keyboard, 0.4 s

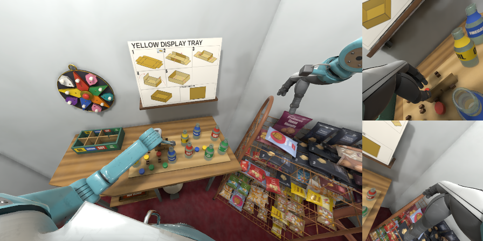R 385 257 366, 0 100 0, 26 0 96, 96, tips 15 -12 123, 21 106 124, 4 106 125. L -122 565 402, -2 100 7, 17 7 -98, 17, tips 15 -31 125, 21 -63 126, 4 -63 126. Base. Camera 651, 0 70 72, 100 0 0

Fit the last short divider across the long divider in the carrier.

L> f26 x1 thumb 0 -1 0 index 0 2 0 middle 0 2 0
